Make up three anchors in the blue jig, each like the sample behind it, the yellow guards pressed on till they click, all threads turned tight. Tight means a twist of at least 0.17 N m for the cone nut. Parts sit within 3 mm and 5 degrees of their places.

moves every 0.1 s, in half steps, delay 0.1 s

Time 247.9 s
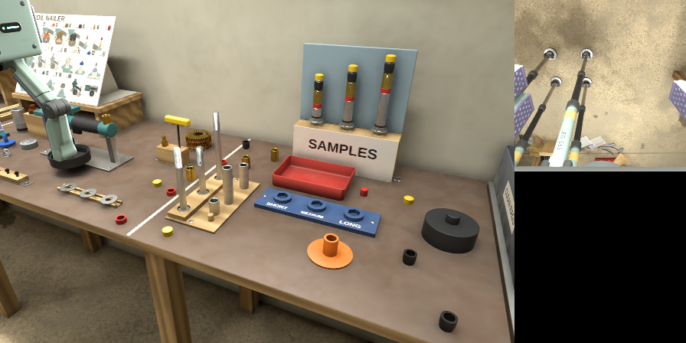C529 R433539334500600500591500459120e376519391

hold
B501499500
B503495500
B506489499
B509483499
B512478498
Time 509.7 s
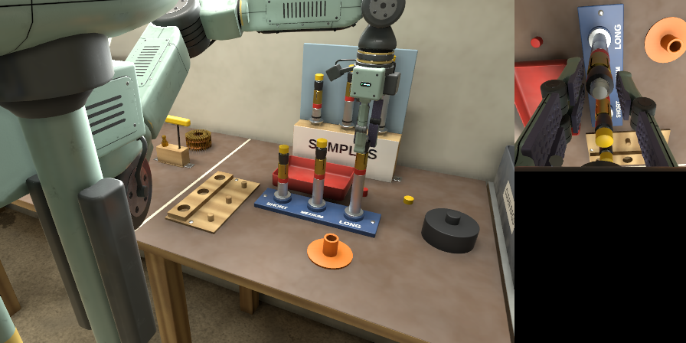C529 R548571413500600500448500414024e460520429

R501500498500602500500
R501502498500624500500
R500502500500626500500
R500504500499626502500
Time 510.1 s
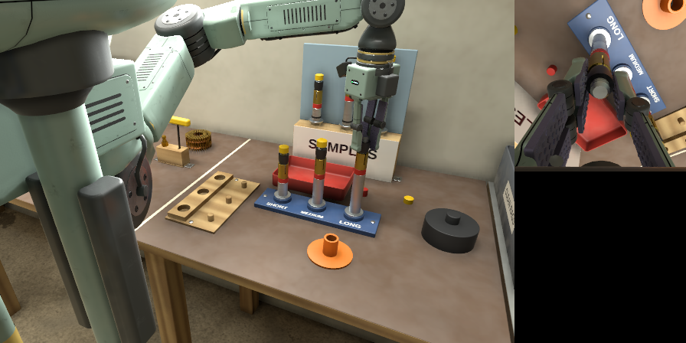C529 R548571413500600500405500467022e462527433

R500504500499628502500e512544513
R498506499499628502500
R498506499499626502500e505516504
R500506500499626502500
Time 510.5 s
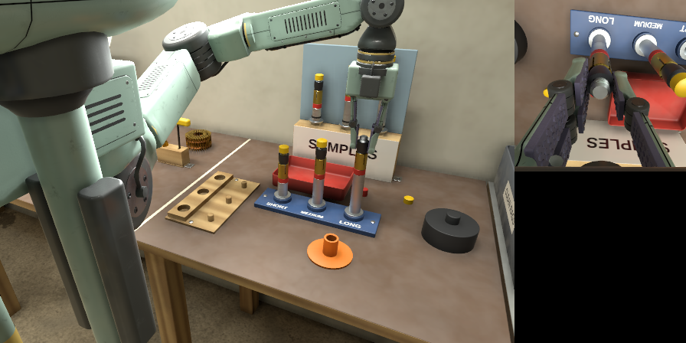C529 R548571413500600500415500553022e464534434

R500508500499628502500e497498500
R499508502499630502500e497498500
R497510500499626502500e500508503
R499510502499626502500e499504502
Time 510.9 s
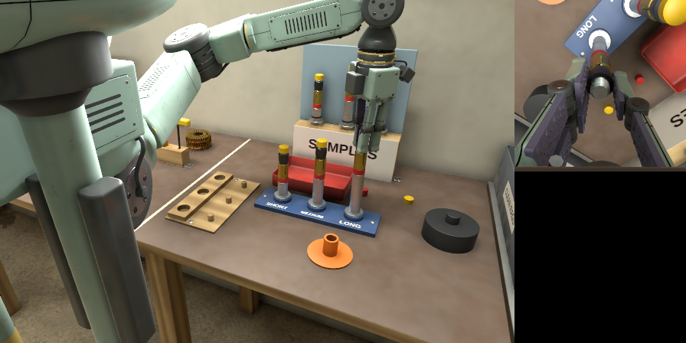C529 R548571413500600500489500599022e464534435

R500510500499626502500e502506501
R500508500499626502500e497498500
R500508500499630502500e497500500
R500508500499626502500e497500500
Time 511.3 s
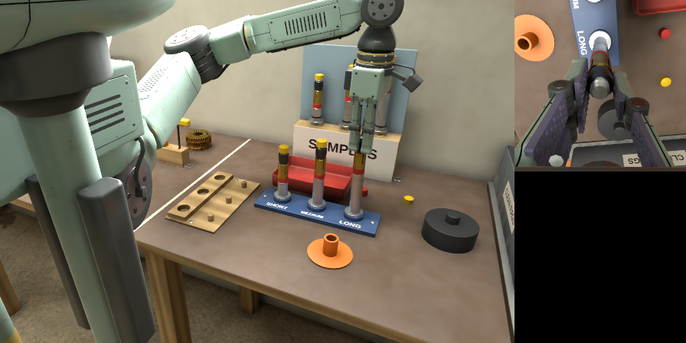C529 R548571413500600500571500570022e464533434

R499508502499626502500e497502500
R499508502499626502500e502512504
R499508502499628502500e499502502
R500508500499626502500e502502501
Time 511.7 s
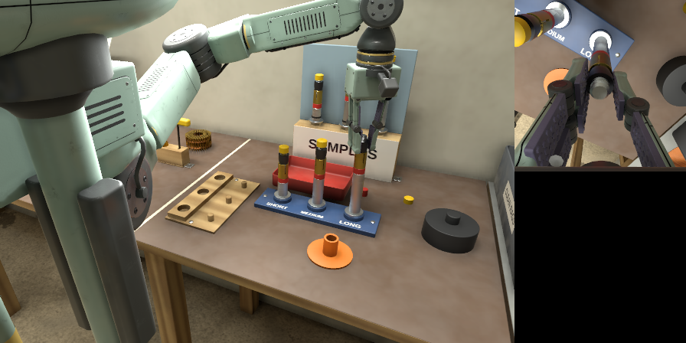C529 R548571413501600500600499490022e463534435

R500508500500630503500e498496499
R500508500500626503500e501498498
R499508502500626503500e503512503
R499508502499624502500e510526506
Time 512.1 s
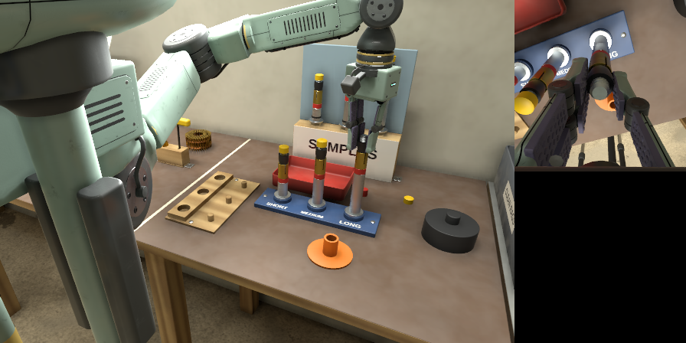C529 R548571413501600500554500416022e464534435

R500506500499620502500
R500506500500578503500
hold
R500506503500506500500
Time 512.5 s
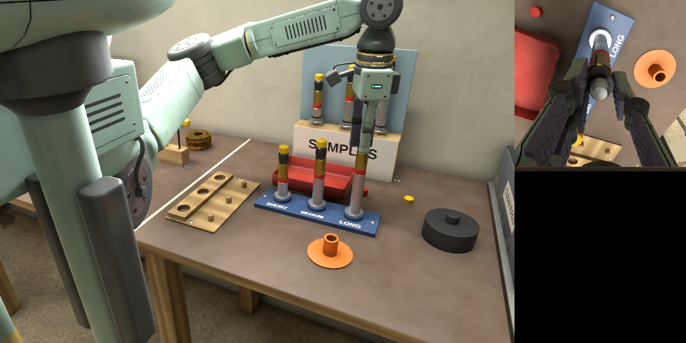C529 R548572413500600500489500401022e465538436

hold
R502506501
R500506500500496500510
R500504500500490500500
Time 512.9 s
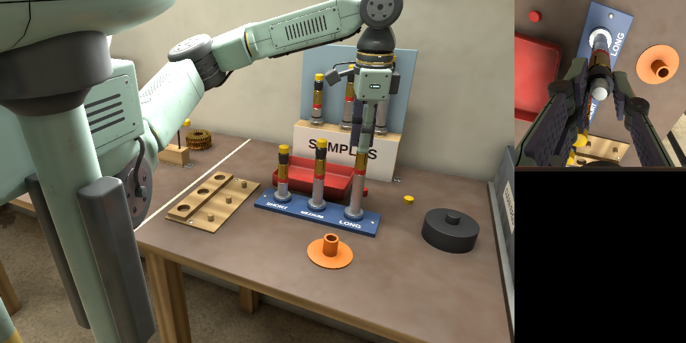C529 R548572413500600500488500401022e465538436

R502500501500476500500
R500494500500440500500
R500496500500404500500
R499500502500384500500
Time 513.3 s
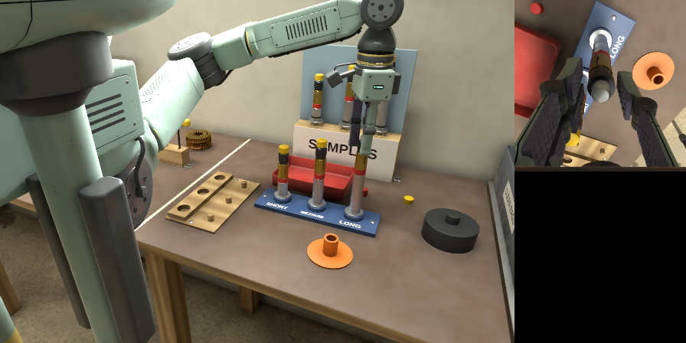C529 R548571413500600500517500401032e464535435

R500500500500382500500
R500500500500382500500
R500500500500382500500
R500500500500380500500
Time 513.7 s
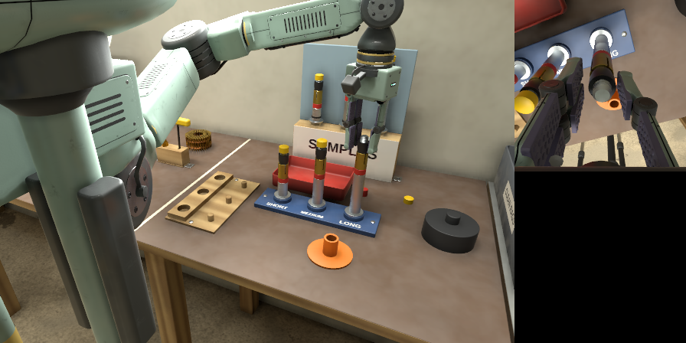C529 R548572413500600500584500446032e462529433

R500500500500382500500
R500500500500384500500e495482493
R500500500500380500500e497488495
R500500500500380500500e502504501
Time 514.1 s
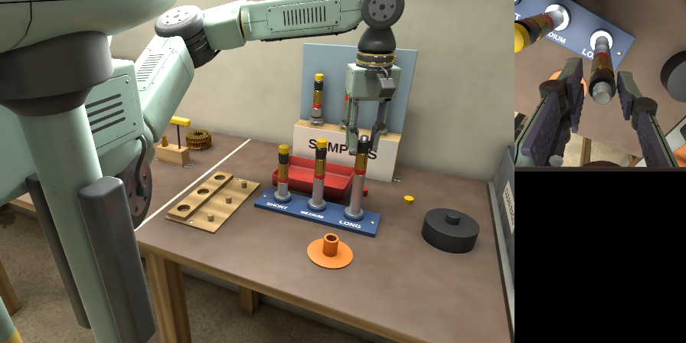C529 R548572413500600500597500526032e461525432

R500500500502382501500e500500500
R500500500500380500500e503508503
R500500500500382500500e498498499
R500500500500380500500e500502500
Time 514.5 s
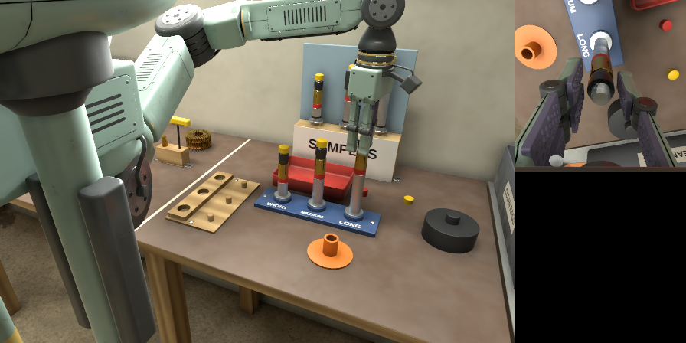C529 R548572413500600500546500589032e461525432

R500500500502380501500e501496498
R500500500502380501500e502504501
R500500500501390498500e502502501
R500500500501428498500
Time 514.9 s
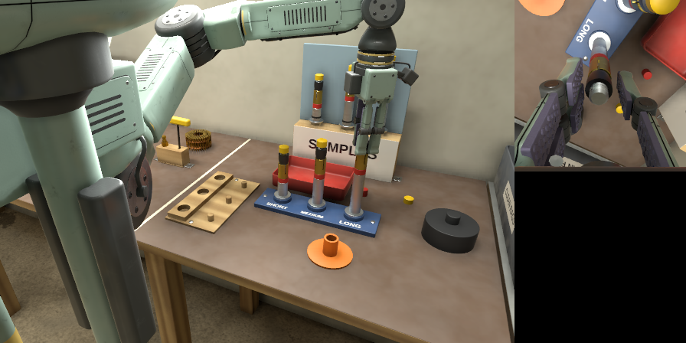C529 R548572413500600500464500593032e461525432

R500500500500472500500
hold
hold
R500500500500510500468
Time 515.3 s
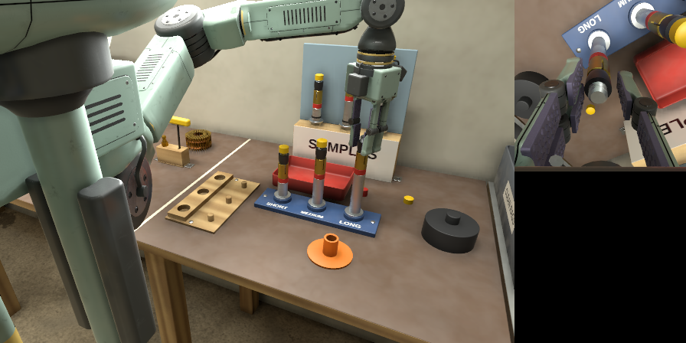C529 R548572413500600500445500583032e461525432

R500500500500524500500
R500500500500560500500
R500500500500594500500
R500502500500612500500
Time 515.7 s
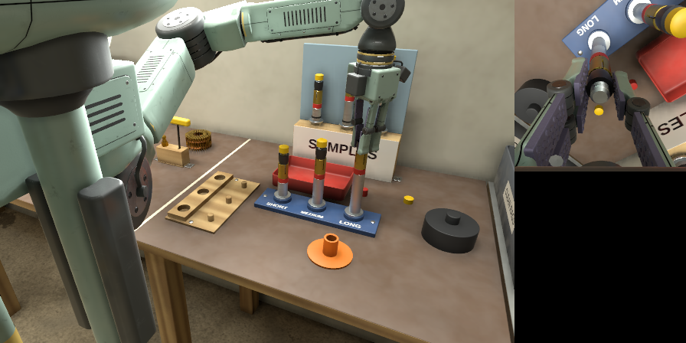C529 R548572413500600500471500596022e462528433

R500502500500616500500
R500504500499618502500
R500504500499618502500e505514504
R500506500499618502500e500508503
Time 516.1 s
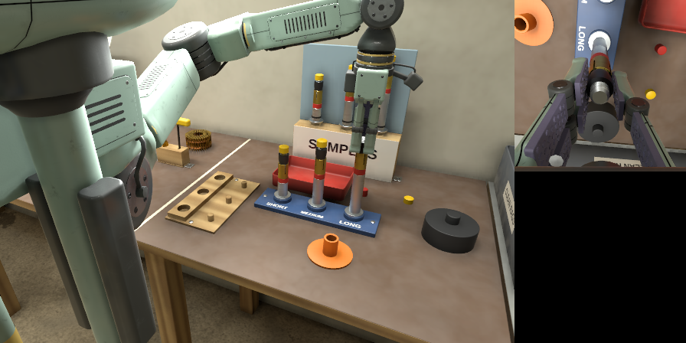C529 R548572413500600500550500586021e464534434

R498506499499616502500e500508503
R498506499499616502500e500500500
R500506500499618502500
R500506500499618502500e500500500
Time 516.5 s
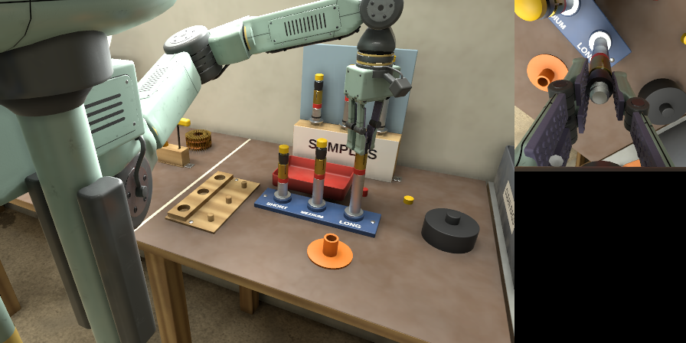C529 R548572413501600501597499522021e464534435

R500506500499618502500e498496499
R500506500499618502500
R499504502499620502500e500500500
R499504502499618502500
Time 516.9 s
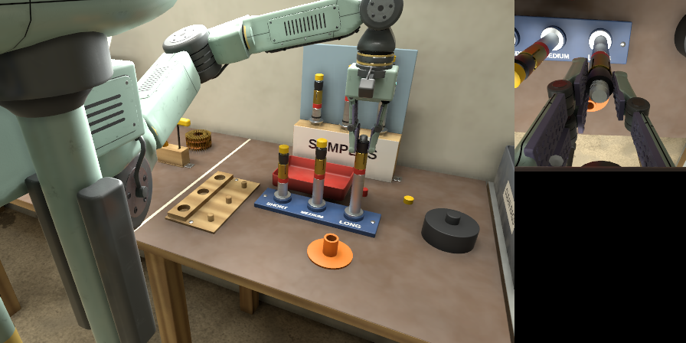C529 R548572413500600500583499444022e464534435

R497504500500616500500e503510503
R500504500502600501500
R500504500502580501500e503502500
R500502500500562500500e495486496
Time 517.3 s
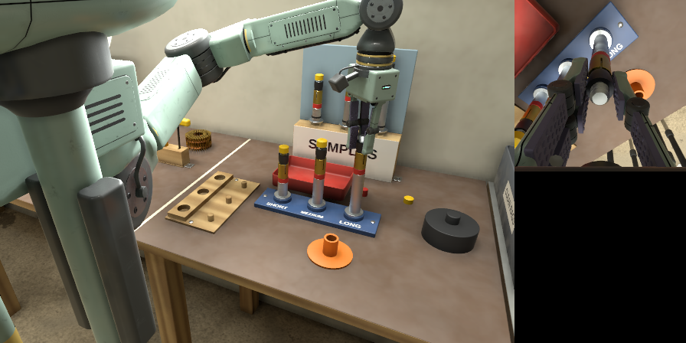C529 R548572413500600500524500403022e465536435

R499502502500546500500
R500502500500526500500
R500502500
hold
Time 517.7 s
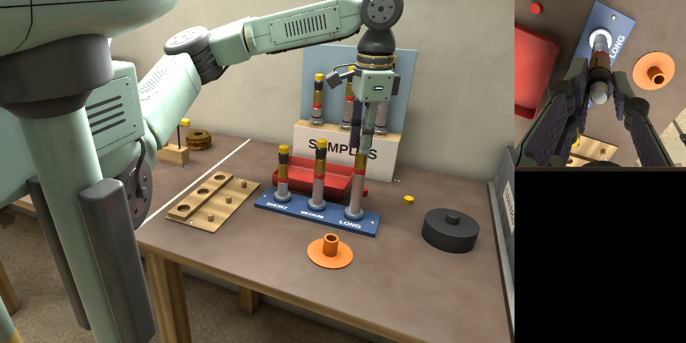C529 R548572413500600500498500400021e464535435

hold
R500502500500502500520
hold
hold
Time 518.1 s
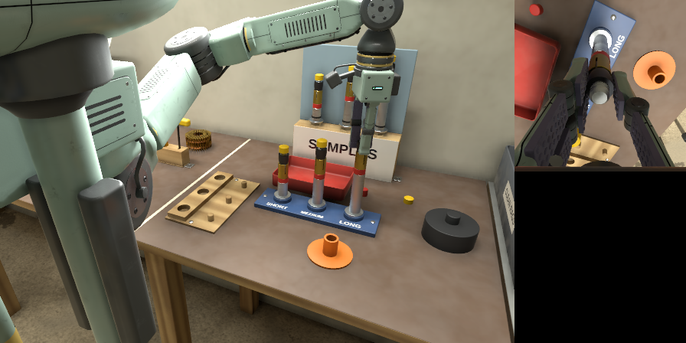C529 R548572413500600500497500400025e464535435

hold
hold
hold
R516494500
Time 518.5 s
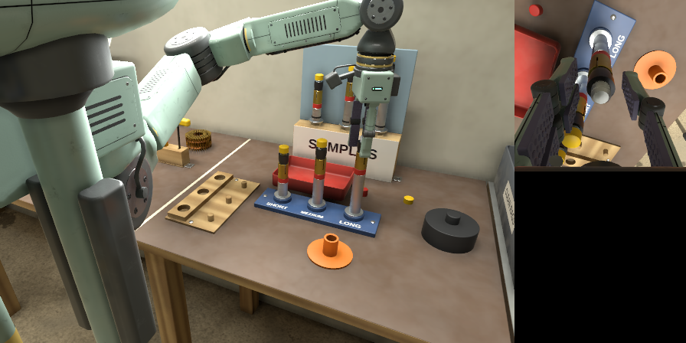C529 R548573413500600500497500400041e464535435

R545486500
R570490502500488500500
R580506511500470500500
R580532524500450500500
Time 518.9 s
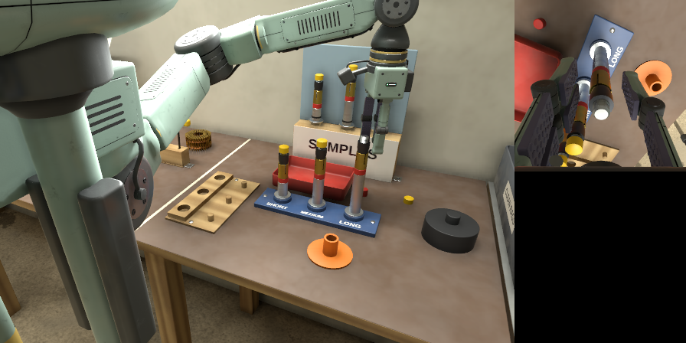C529 R558571414500600499502499400041e475534431

R572560536501438498500
R564580542503432500500
R560588547501424498500
R559590548501420498500
